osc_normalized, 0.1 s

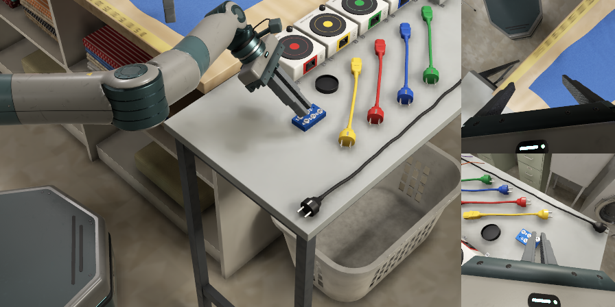R 811 -192 61, 58 -31 -75, -47 -88 0, 11. L 550 162 129, 0 0 -100, 0 100 0, 128. Camera 546 -1374 1235, 6 67 -74, 99 -13 -4

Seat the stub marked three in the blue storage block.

[0.040, 0.056, -0.013, -0.011, -0.088, 0.154, 0.99, 0.000, 0.000, 0.000, 0.000, 0.000, 0.000, -1.00]
